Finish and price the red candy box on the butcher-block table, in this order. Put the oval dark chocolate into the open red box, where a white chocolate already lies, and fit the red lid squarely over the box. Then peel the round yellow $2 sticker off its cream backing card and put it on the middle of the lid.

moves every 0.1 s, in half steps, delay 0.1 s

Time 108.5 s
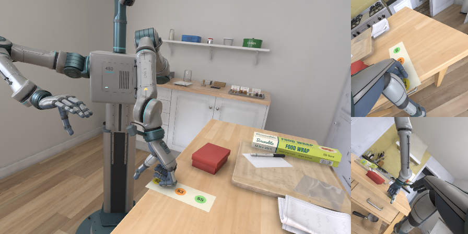C518 R427566414565571473566429473093t515490622i521603619m504605623r487605619l472602598e317520481 L492599384471596492409476534050t515512622i519433598m506461589r491468578l482468570e472498468

hold
hold
hold
hold
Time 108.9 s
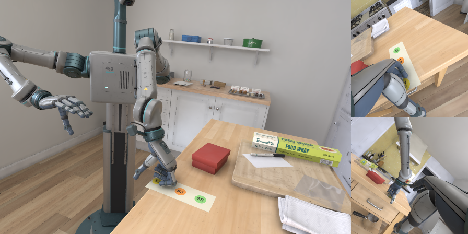C518 R427566414565571473566429473093t515490622i521603619m504605623r487605619l472602598e317520481 L492599384471596492409476534050t515512622i519433598m506461589r491468578l482468570e472498468

hold
hold
L500502500
L502502500
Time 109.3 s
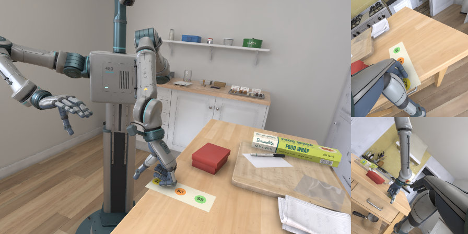C518 R427566414565571473566429473093t515490622i521603619m504605623r487605619l472602598e317520481 L492599384471596493409475534050t515512622i519432598m506461589r491468578l482468570e472498468

L504500499e518496499
L506496501e522494499
L511496504
L512500510
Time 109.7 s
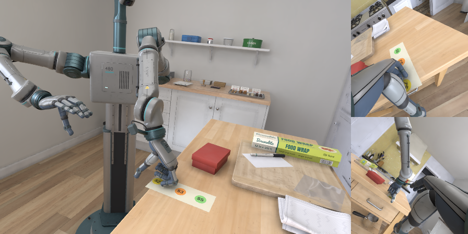C518 R427566413565571473566430473093t515490622i521603619m504605623r487605619l472602598e317520481 L493598384471595493409475534052t515512622i518429601m506461589r491468578l482468570e474497468

L510500515
L509500517
L506502511
L503502504
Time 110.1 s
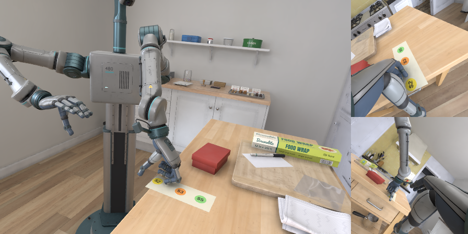C518 R427566413565571473566430473093t515490622i521603619m504605623r487605619l472602598e317520481 L495597387471595493409475534052t515512622i518429601m506461589r491468578l482468570e475495470

hold
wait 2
L498502500
L494504499
L492504499
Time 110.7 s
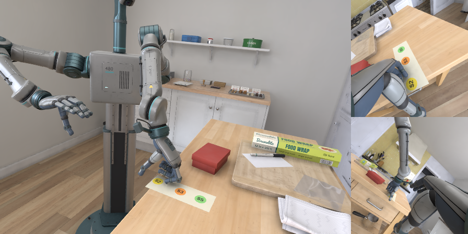C518 R427566413565571473566430473093t515490622i521603619m504605623r487605619l472602598e318520481 L496597388471595493409475534052t515512622i518429601m506461589r491468578l482468570e475494470

L490504501
L492504501
L494504501e506500499
L494504503e512498500
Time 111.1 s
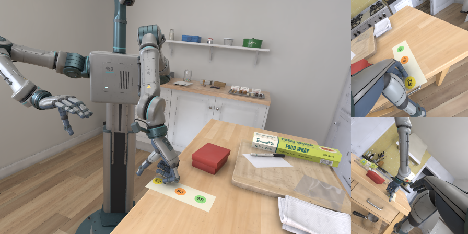C518 R427566413565571473566430473093t515490622i521603619m504605623r487605619l472602598e318520481 L494598388471595493409475534052t515512622i518429601m506461589r491468578l482468570e474494470

L496504503e510498501
L496504503
L496504503
L496504501
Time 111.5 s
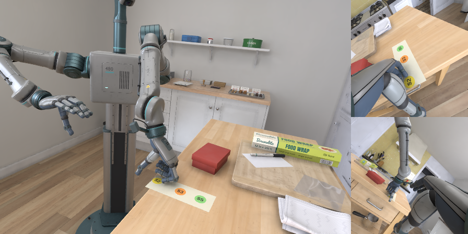C518 R427566413565571473566430473093t515490622i521603619m504605623r487605619l472602598e317520481 L493598388471595493409475534052t515512622i518429601m506461589r491468578l482468570e476494470

L498504500
hold
hold
hold
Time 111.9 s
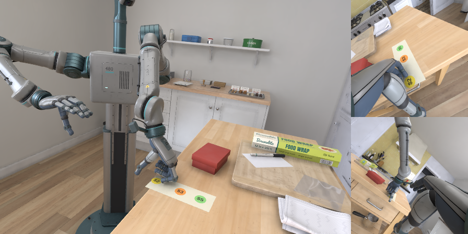C518 R427566413565571473566430473093t515490622i521603619m504605623r487605619l472602598e317520481 L493598388471595493409475534052t515512622i518429601m506461589r491468578l482468570e475494470

hold
hold
hold
hold
hold
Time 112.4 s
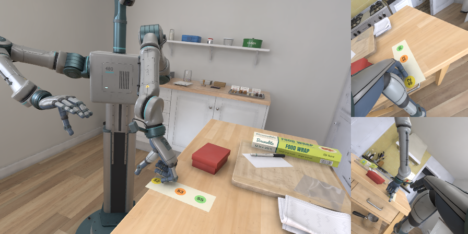C518 R427566413565571473566430473093t515490622i521603619m504605623r487605619l472602598e317520481 L493598388471595493409475534052t515512622i518429601m506461589r491468578l482468570e475494470

hold
hold
hold
hold
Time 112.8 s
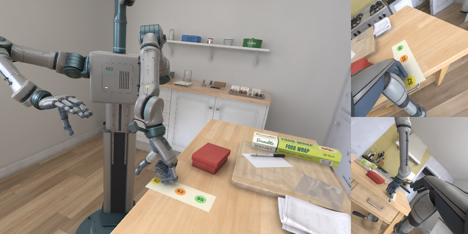C518 R427566413565571473566430473093t515490622i521603619m504605623r487605619l472602598e317520481 L493598388471595493409475534052t515512622i518429601m506461589r491468578l482468570e475494470

hold
hold
hold
hold
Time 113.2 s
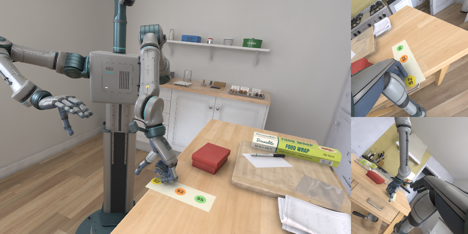C518 R427566413565571473566430473093t515490622i521603619m504605623r487605619l472602598e317520481 L493598388471595493409475534052t515512622i518429601m506461589r491468578l482468570e475494470

hold
hold
hold
hold
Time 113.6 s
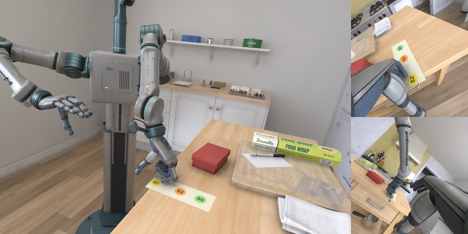C518 R427566413565571473566430473093t515490622i521603619m504605623r487605619l472602598e317520481 L493598388471595493409475534052t515512622i518429601m506461589r491468578l482468570e475494470

hold
hold
hold
hold
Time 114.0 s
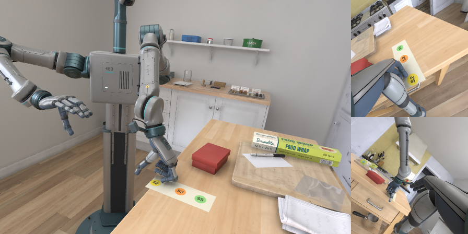C518 R427566413565571473566430473093t515490622i521603619m504605623r487605619l472602598e317520481 L493598388471595493409475534052t515512622i518429601m506461589r491468578l482468570e475494470

hold
hold
hold
hold
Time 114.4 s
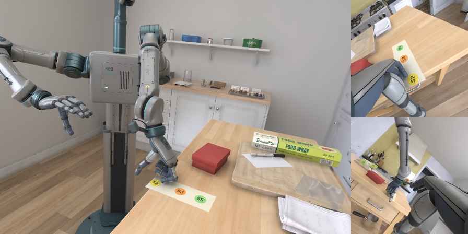C518 R427566413565571473566430473093t515490622i521603619m504605623r487605619l472602598e317520481 L493598388471595493409475534052t515512622i518429601m506461589r491468578l482468570e475494470

hold
hold
hold
hold
hold
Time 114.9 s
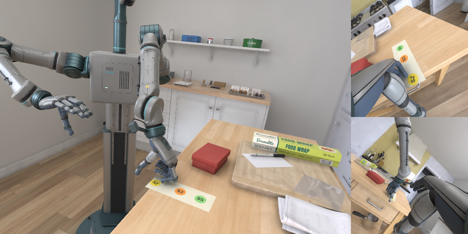C518 R427566413565571473566430473093t515490622i521603619m504605623r487605619l472602598e317520481 L493598388471595493409475534052t515512622i518429601m506461589r491468578l482468570e475494470

hold
hold
hold
hold
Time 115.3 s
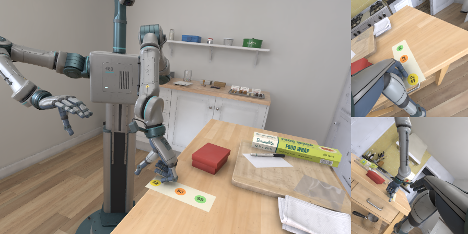C518 R427566413565571473566430473093t515490622i521603619m504605623r487605619l472602598e317520481 L493598388471595493409475534052t515512622i518429601m506461589r491468578l482468570e475494470

hold
hold
hold
hold
hold
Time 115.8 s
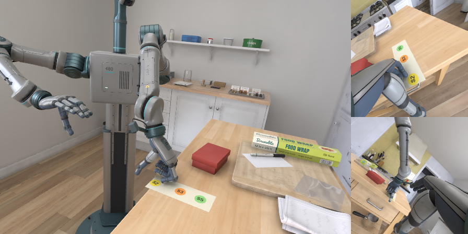C518 R427566413565571473566430473093t515490622i521603619m504605623r487605619l472602598e317520481 L493598388471595493409475534052t515512622i518429601m506461589r491468578l482468570e475494470

hold
hold
hold
hold
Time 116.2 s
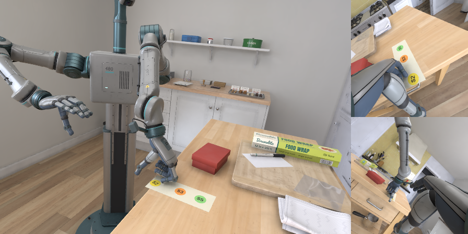C518 R427566413565571473566430473093t515490622i521603619m504605623r487605619l472602598e317520481 L493598388471595493409475534052t515512622i518429601m506461589r491468578l482468570e475494470

hold
hold
hold
hold
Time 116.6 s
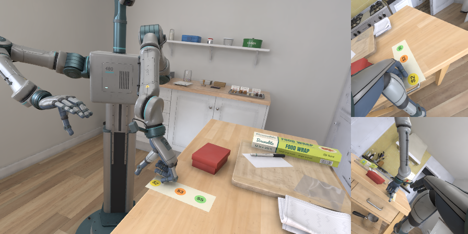C518 R427566413565571473566430473093t515490622i521603619m504605623r487605619l472602598e317520481 L493598388471595493409475534052t515512622i518429601m506461589r491468578l482468570e475494470

hold
hold
L502498500
L504494499
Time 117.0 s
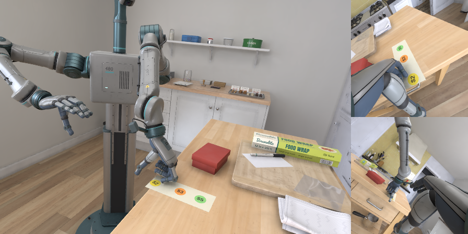C518 R427566413565571473566430473093t515490622i521603619m504605623r487605619l472602598e317520481 L493598388471595493409475534052t515512622i518429601m506461589r491468578l482468570e475494470

L504494499
hold
L500498500
hold
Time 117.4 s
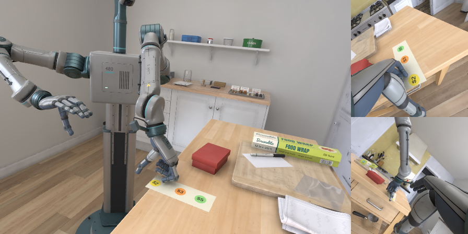C518 R428566413565571473566430473093t515490622i521603619m504605623r487605619l472602598e317520481 L493597388471595493409475534053t515512622i518428601m506461589r491468578l482468570e476493471

L500500498
L501500494
L501500490
L498500488
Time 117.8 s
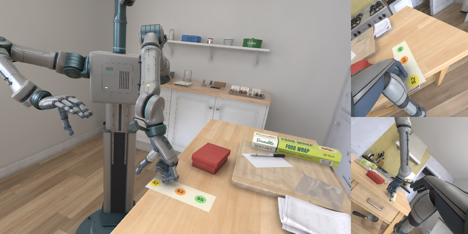C518 R427566413565571473566430473093t515490622i521603619m504605623r487605619l472602598e317520481 L493597387471595493409475534053t515512622i518428601m506461589r491468578l482468570e476493470

L496502488
L497504490
L497506492
L497506496
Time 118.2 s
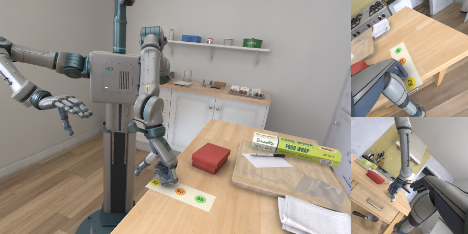C518 R427566413565571473566430473093t515490622i521603619m504605623r487605619l472602598e317520481 L493597385471595493409475534053t515512622i518428601m506461589r491468578l482468570e476495469

L498506500
L496506503
L494504503
L492504503
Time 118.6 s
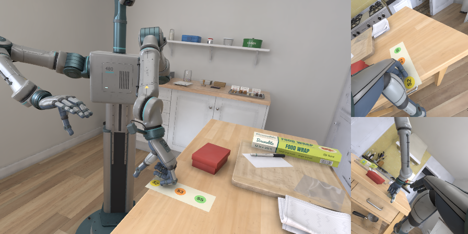C518 R427566413565571473566430473093t515490622i521603619m504605623r487605619l472602598e317520481 L492598385471595493409475534052t515512622i518429601m506461589r491468578l482468570e476496469

L492504503
L490504503
L490504503
L492504503
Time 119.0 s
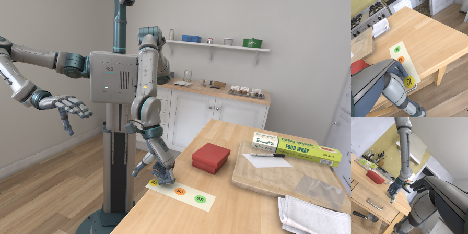C518 R427566413565571473566430473093t515490622i521603619m504605623r487605619l472602598e317520481 L491598386471595493409475534053t515512622i518429601m506461589r491468578l482468570e475496469

L494504503e506498499
L496504503
hold
L500498500
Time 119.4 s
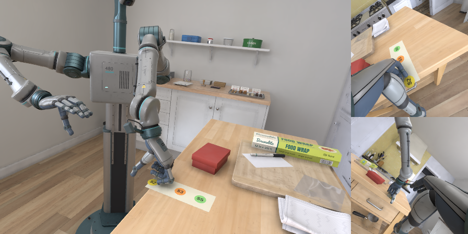C518 R427566413565571473566430473093t515490622i521603619m504605623r487605619l472602598e317519481 L490598386471595493409475534052t515512622i518429600m506461589r491468578l482468570e475495469

L500492500e512494502
L502492500
hold
hold
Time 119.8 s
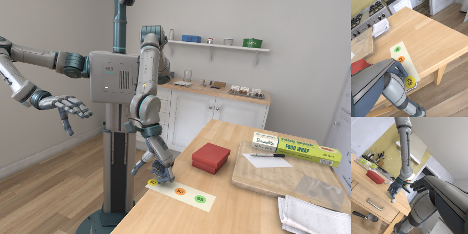C518 R427566413565571473566430473093t515490622i521603619m504605623r487605619l472602598e317520481 L490597386471595493409475534053t515512622i518428601m506461589r491468578l482468570e477494470

hold
L500502498
L502506498
L502508498
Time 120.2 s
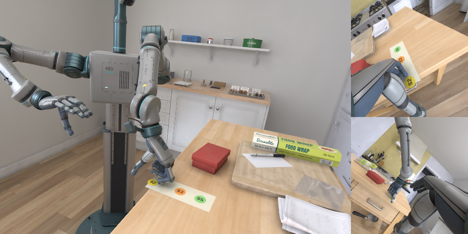C518 R427566413565571473566430473093t515490622i521603619m504605623r487605619l472602598e317519481 L490597386471595493409475534053t515512622i518428601m506461589r491468578l482468570e477494470

L500506500
L496506503
L494504503
L492504503
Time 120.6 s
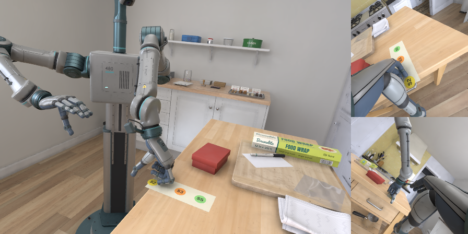C518 R427566413565571473566430473093t515490622i521603619m504605623r487605619l472602598e317519481 L490598386471595493409475534052t515512622i518429601m506461589r491468578l482468570e477495469

L492504503
hold
hold
L502496500
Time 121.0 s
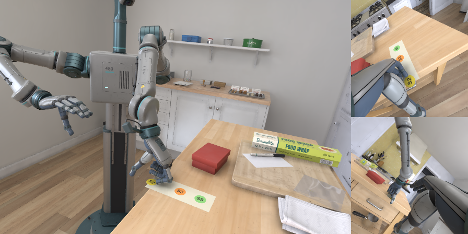C518 R427566413565571473566430473093t515490622i521603619m504605623r487605619l472602598e317519481 L489598386471595493409475534052t515512622i518429601m506461589r491468578l482468570e476495469

L502492500
L502492498
hold
hold
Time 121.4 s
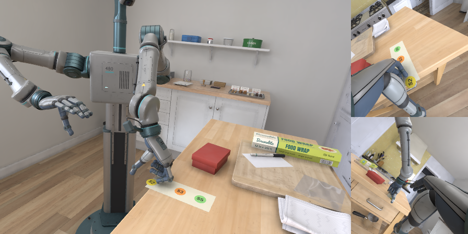C518 R427566413565571473566430473093t515490622i521603619m504605623r487605619l472602598e317520481 L489597386471595493409475534053t515512622i518428601m506461589r491468578l482468570e476494470

L500500500
hold
Ri499500500m500494501r500499500
Ri497500500m500474499r500482503l500494503
Ri495500500m501447484r501452496l501474507
Rm502442468r502438475l507445495
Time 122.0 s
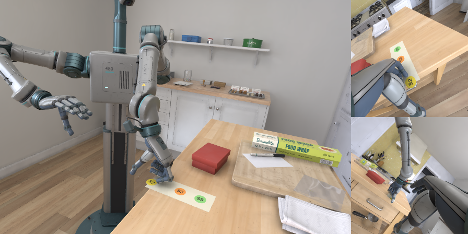C518 R427566413565571473566430473091t515490622i519603619m504589624r487595622l472598600e317519481 L489596386471595493409475534053t515512622i518428601m506461589r491468578l482468570e476494470

Ri497500500m502459466r503448462l509441475
Rr503472463l508459467
Rr501491483l504484477
Rm500498497r501498496l503496489
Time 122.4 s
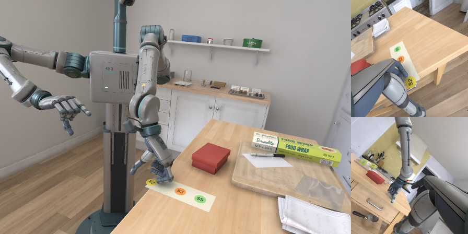C518 R427566413565571473566430473065t515490622i516603619m506538590r490535588l479537583e317519481 L489596386471595493409475534053t515512622i518428601m506461589r491468578l482468570e476494470

R502502500t500506500i500495502r500498495l502499495 L500496500
R511508494499500496500t500512500i500489503l501499497 L500480500502502498500
R521516491497500492500t500512500i500489503 L502462500502506498500
R527520488497500490500t500511500i500490502 L502440498501510496500
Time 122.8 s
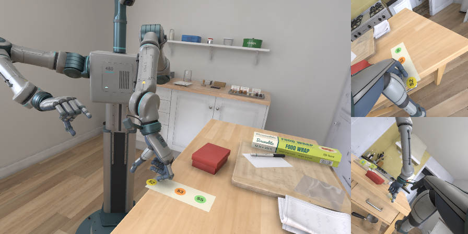C518 R429567413566570473565429473056t515496622i516598620m506536587r491531580l482533571e318520479 L489595386471596494409475534053t515512622i518428601m506461589r491468578l482468570e476493470

R527520488497500490500t500512500i500491502 L506424499501514494500
R530524487495500491500t500511500i500490501 L519414505501522494500
R534526487494502489500t500508500i500489501 L535416515501528494500
R538526484496502488500t500506500i499486500 L552438525501532494500
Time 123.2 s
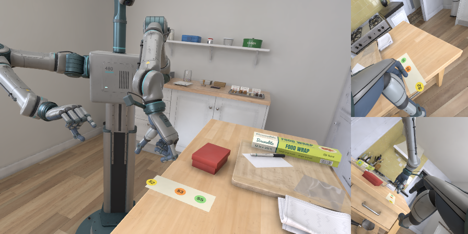C518 R435572410571565471560424476036t515510622i516586623m506536587r491531579l482532570e322526472 L492579386475597498413479544053t515512622i518428601m506461589r491468578l482468570e479485476

R538528484494500489500t500504500i499487500 L565462533501534494500e563462543
R538528484494500487500t500504500i500490500 L572478538499536494500e573470544
R538528482494502487500t500506499i501489499 L577486541499536494500e578476547
R538528484494502489500t500507500i501494500 L577488543499536494500
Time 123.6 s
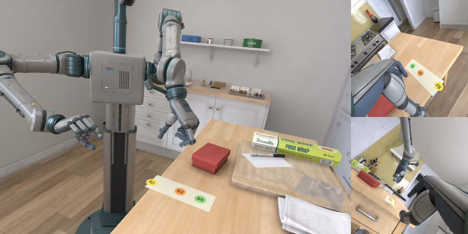C518 R444578406577556468551417479020t515517622i515569623m506536587r491531579l482532570e328532464 L507568394481598504428483568053t515512622i518428601m506461589r491468578l482468570e491477486

R538530484496500488500t500508500i500495500 L579488543499536494500
R538528484496500486500t500510500i500499500 L577488541497536494500
R538528482494500487500t500503499i500498500 L575488544497536494500
R538528482494502489500t501516495i502483496m500499497r501499497l501500498 L572490548497536494500
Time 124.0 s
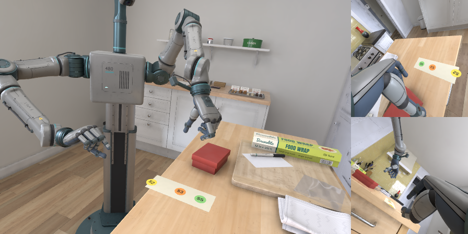C518 R452583403581548466544412481009t515525622i516564622m506536587r491531579l482532570e337540457 L522566403486599506446487583053t515512622i518428601m506461589r491468578l482468570e509474497

R538526484494502489500t500504500i500499500m500501500r500500499l500500501 L568494553497536496500
R538528484494500487500l500500501 L561496560497538496500e593538585
R538524484494500489500t500497503m500501501 L552502563497536496500e575540584
R530518487497502492500t500499501 L536504553499528496500e519506550
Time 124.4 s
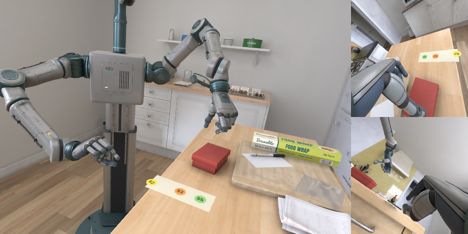C518 R461590398585538464535407486001t515532621i516561622m506537587r491531578l482532570e347548452 L539564416492599507474491596053t515512622i518428601m506461589r491468578l482468570e529480514

R519512491499502494500 L522504541500520498500e463464507
R513512492499500494500 L517500532498516498500e439452487
R513510490497500494500 L518500530498514498500e445464486
R519510491497500494500 L526502537498518498500e456472488
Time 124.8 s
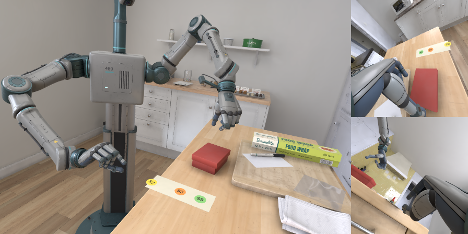C518 R466592397587533463531406487002t515532622i516562622m506537587r491531578l482532570e354553450 L544565424494600507487493599053t515512622i518428601m506461589r491468578l482468570e526476519

R523508493497500494500 L531506548498524498500e462478491
R523510493497500494500 L534506556497526496500e471484494
R523514489497502492500 L536504564495530497500e482490501
R527514488497502492500 L540502569494534499500e494496503
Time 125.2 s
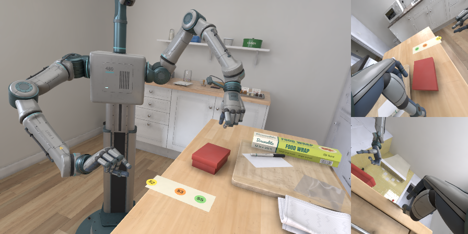C518 R470594395588529463527404489002t515532622i516562622m506537587r491531578l482532570e360558449 L551566434497600506503495600053t515512622i518428601m506461589r491468578l482468570e518471518

R527512490497500494500 L543504571494534499500e505502503
R523508491497500494500 L542506567496532499500e513506504
R519506491497500494500 L534506556496528499500e515508504
R517508491499500496500 L525504545498522498500e515508504
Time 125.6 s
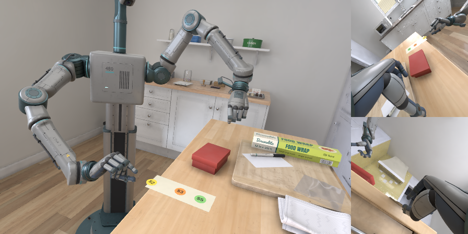C518 R476596392590523462521403491002t515532622i516562622m506537587r491531578l482532570e369562449 L561567451500600501530499595053t515512622i518428601m506461589r491468578l482468570e518471519

R511506494499500496500 L516502528500514500500e510504503
Le504502497
L500502500500500500500
hold
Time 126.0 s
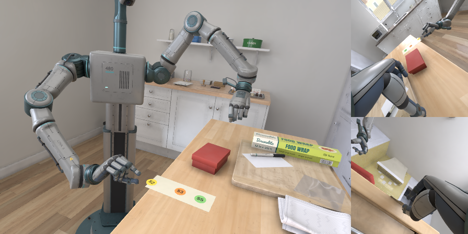C518 R478597391590520462519402492002t515532622i516562622m506537587r491531578l482532570e373565450 L564567456500600500538500592053t515512622i518428601m506461589r491468578l482468570e520472520

hold
R510500497
R523498493500502502500
R531498489
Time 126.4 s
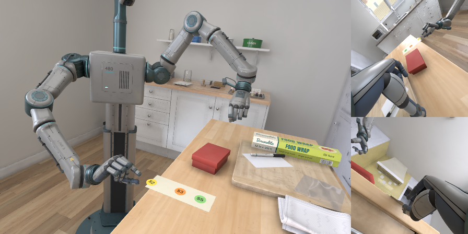C518 R480597391590521462519402492002t515532622i516562622m506537587r491531578l482532570e374565450 L564567456500600500538500593053t515512622i518428601m506461589r491468578l482468570e520472520

R530500487
R527500490
R521500491
R513500494
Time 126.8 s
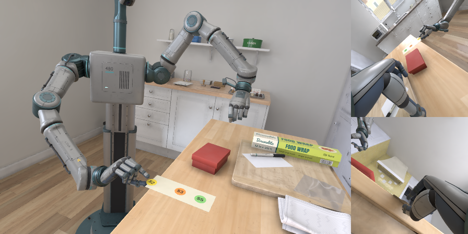C518 R486597388590521461519402492002t515532622i516562622m506537587r491531578l482532570e381565450 L564567456500600500538500593053t515512622i518428601m506461589r491468578l482468570e520472520

hold
hold
Rt499503500i500498500
Rt500506500i501495499
